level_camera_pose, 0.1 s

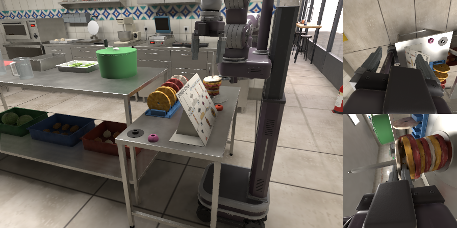R 350 461 1649, -100 6 -1, 6 100 -1, 14. L 123 159 833, -6 99 -9, -75 1 67, 94. Base. Camera 1328, -1 41 91, 100 3 0
R587615662400506499506600499014 L531540458494599491425501567094 B500500500

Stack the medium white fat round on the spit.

R594614664400509498509600502014
